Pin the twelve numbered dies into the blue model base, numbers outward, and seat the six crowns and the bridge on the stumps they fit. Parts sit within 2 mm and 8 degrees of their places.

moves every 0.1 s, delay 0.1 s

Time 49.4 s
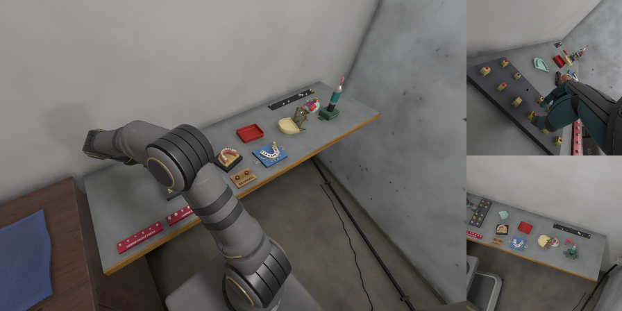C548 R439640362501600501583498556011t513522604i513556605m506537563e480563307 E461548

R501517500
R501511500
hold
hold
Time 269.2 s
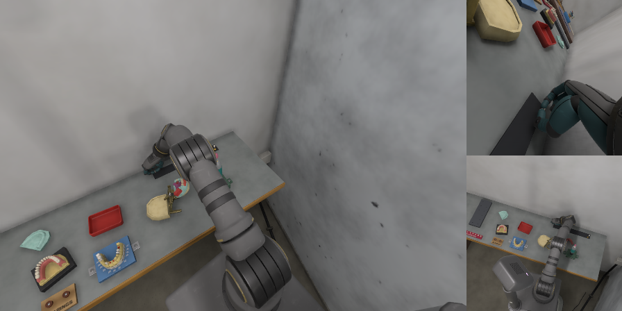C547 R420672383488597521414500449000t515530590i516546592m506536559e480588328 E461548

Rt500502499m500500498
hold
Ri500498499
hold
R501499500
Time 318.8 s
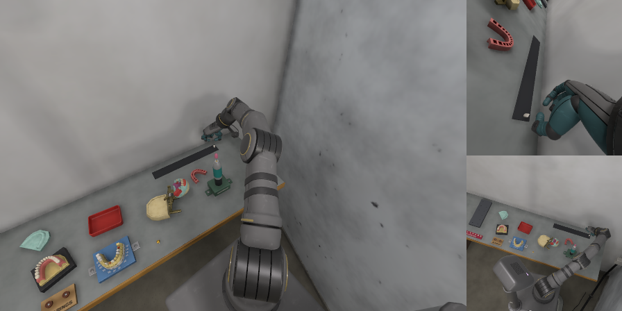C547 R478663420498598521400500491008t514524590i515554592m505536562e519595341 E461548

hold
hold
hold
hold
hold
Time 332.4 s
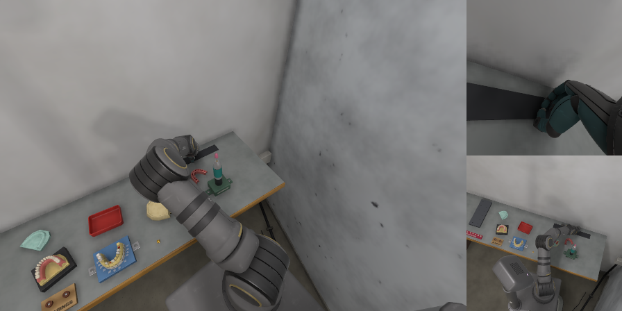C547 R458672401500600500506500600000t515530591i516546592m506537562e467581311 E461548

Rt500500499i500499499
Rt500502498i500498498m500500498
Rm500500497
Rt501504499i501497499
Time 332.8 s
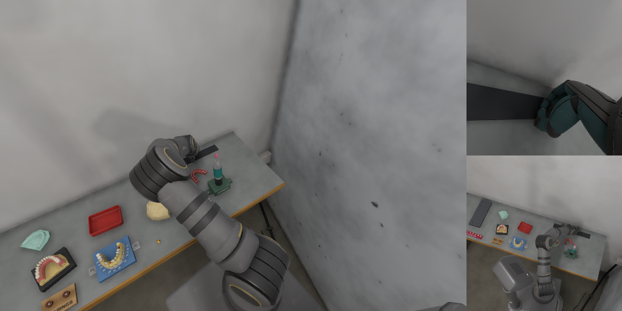C547 R458672402500600500506500600000t514531590i516545592m506537562e467581311 E461548

Rm500500497
hold
Rm500500497
hold
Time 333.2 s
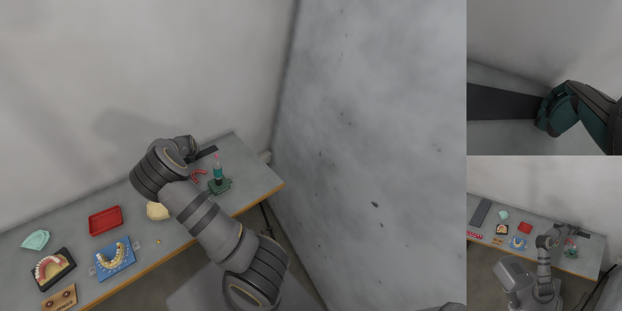C547 R458672402500600500506500600000t515531591i517545592m506537557e467581311 E461548

hold
R501497500
R501493500
R500484498500498500500
R498474495500495500500
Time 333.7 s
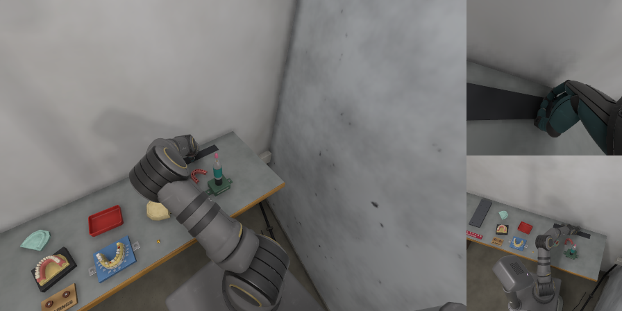C547 R459671401500600500506500600000t515531591i517545592m506537556e467581311 E461548

R495460488500488500500
R491448479500480500500
R487438468500470500500
R483432459500461500500
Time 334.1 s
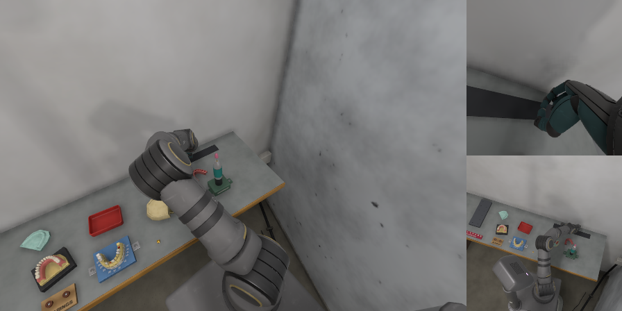C547 R457662399500600500496500600000t515531591i517545592m506537556e472572307 E461548

R481429452499454500500e567448473
R479429448500449500500e565458471
R477432445500447500500
R476437443500445500500
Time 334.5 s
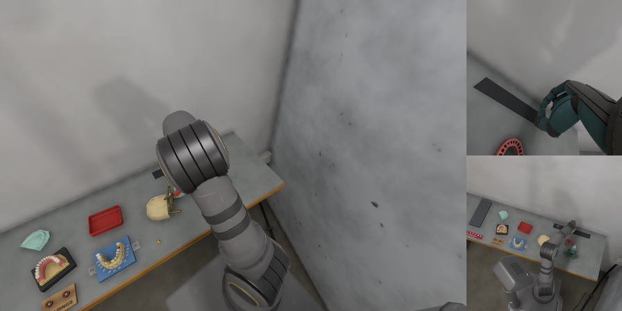C547 R452641385500600499455501589000t515531591i517545592m506537556e490556300 E461548

R475444442499444500500
R475451441499443500500
R475460441499442501500
R475467441499442501500
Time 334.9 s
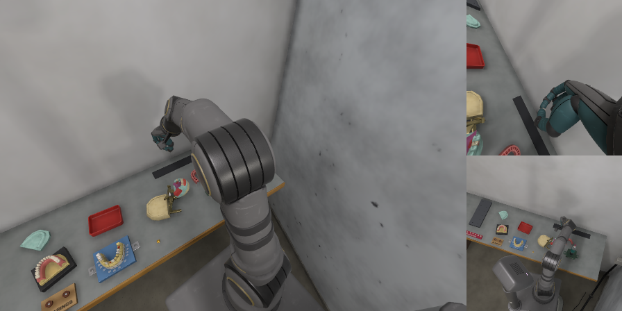C547 R444622366501600500410501544000t515531591i517545592m506537556e504549291 E461548

R475476441499442501500
R475485441499442500500
R475494440499442500500
R475502441498442500500
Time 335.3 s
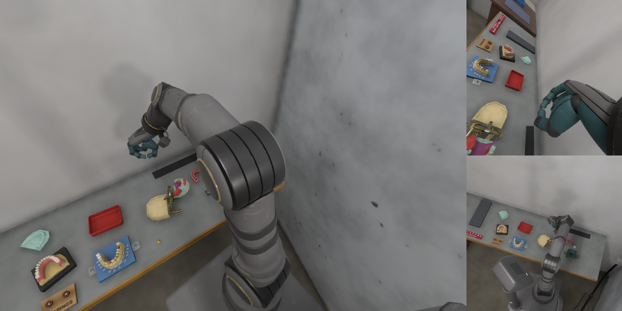C547 R437615350501600501400501493000t515531591i517545592m506537556e504549291 E461548

R475511441498442500500
R475520441498443500500
R475529441499443500500
R475536441499443500500
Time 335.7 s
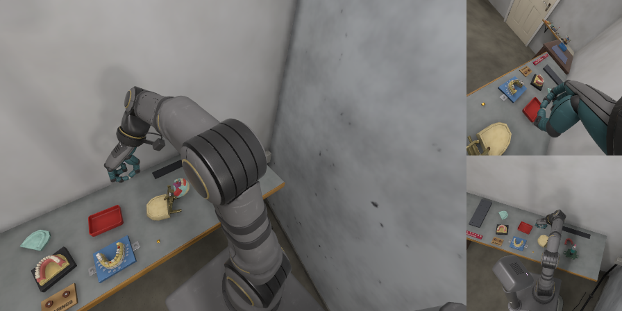C547 R430617332501600501422501437000t515531591i517545592m506537556e498551294 E461548

R476544441499443500500
R476551442499444500500
R477558443499445500500
R478562445499448501500e450533503
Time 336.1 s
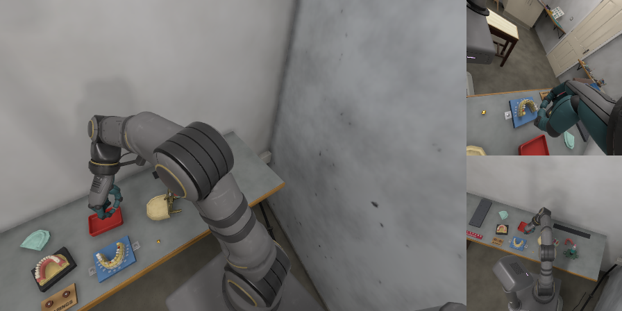C547 R421631311501600501479501402000t515531591i517545592m506537556e483559298 E461548

R480563451499454501500
R484561459500461501500
R488553471500472500500
R493543481500481500500
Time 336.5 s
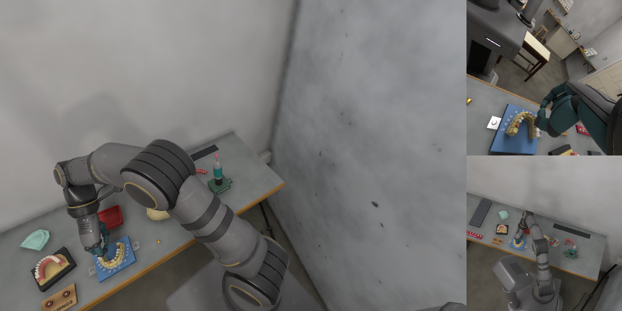C547 R416650297500600500527500404000t515531591i517545592m506537556e470569298 E461548

R496530490
R499520496
hold
hold
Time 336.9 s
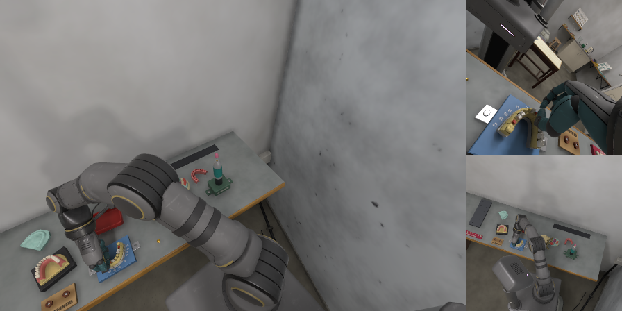C547 R414660293501600500539500408000t515531591i517545592m506537556e466573298 E461548

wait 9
R501500501
hold
hold
R501501501
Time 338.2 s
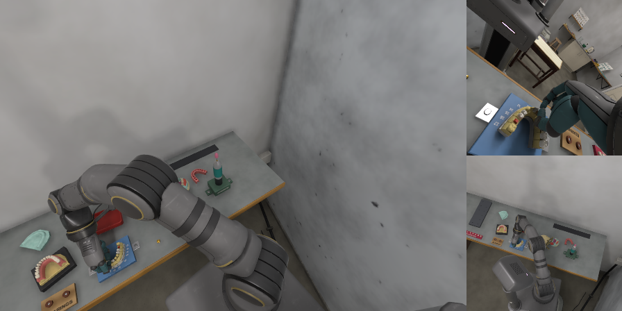C547 R414661293500600500539500408000t515531591i517545592m506537556e466574298 E461548

R501502501
R501503501
R501504501
hold
hold
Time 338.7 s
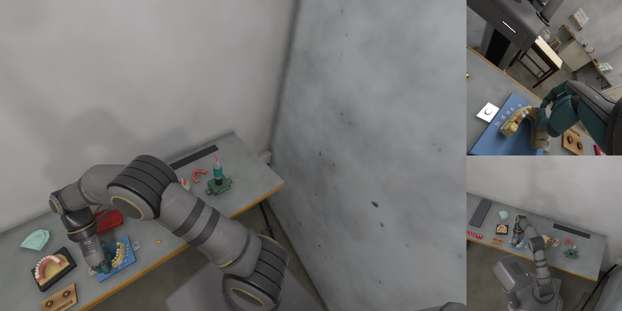C547 R414662293500600500539500408000t515531591i517545592m506537556e465574299 E461548

hold
hold
hold
hold
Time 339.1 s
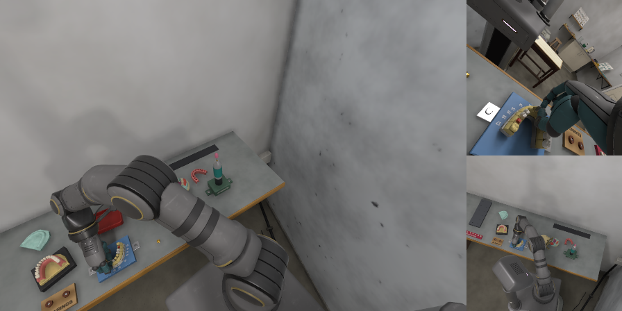C547 R414662293500600500539500408000t515531591i517545592m506537556e465574299 E461548

hold
R501500500
R501501500
hold
R500502501
hold
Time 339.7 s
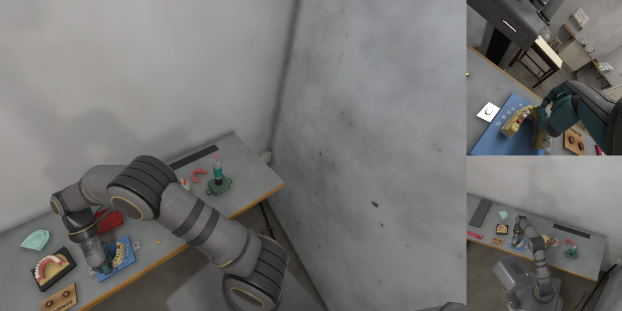C547 R414663293500600500539500408000t515531591i517545592m506537556e465574299 E461548

hold
hold
hold
hold
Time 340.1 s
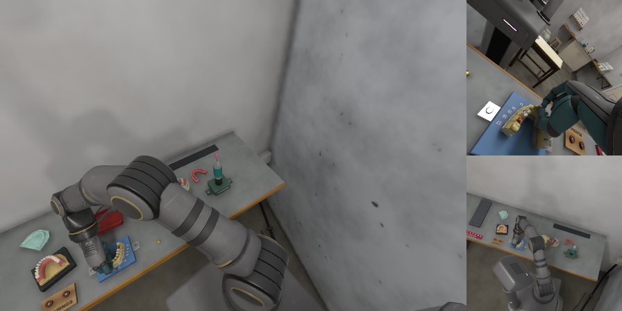C547 R414663293500600500539500408000t515531591i517545592m506537556e465575299 E461548

hold
hold
Rt501501499i500498499
Rt500501500i500499500
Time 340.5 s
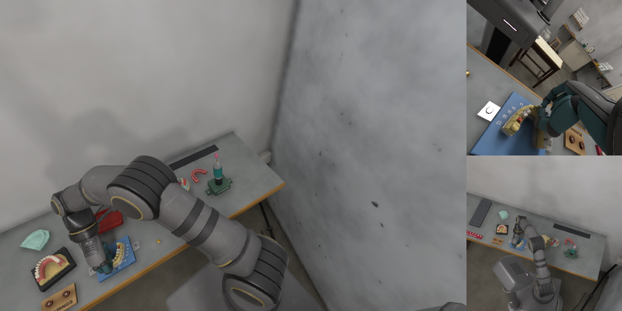C547 R414663293500600500539500408000t515531591i517545592m506537556e465575299 E461548

Rt500499500i500501500
Rt500498500i500502500
Rt500497500i500503500
Rt500497500i500503500
